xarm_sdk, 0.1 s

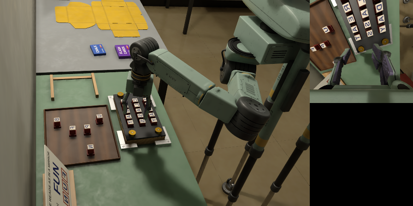R 612 35 136, 1 0 -100, -94 33 -1, 60. Base. Camera 881 838 879, -30 -71 -63, -95 28 14
arm.set_servo_cartesian([611.8, 34.7, 135.8, -179.5, 0.4, -109.5])
arm.set_gripper_position(427)
base.move(0.0, 0.0, 0.0)

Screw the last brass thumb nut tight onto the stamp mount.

arm.set_servo_cartesian([600.9, 11.2, 170.8, -180.0, 0.1, -109.5])
arm.set_gripper_position(710)
base.move(-0.1, -0.1, 0.0)
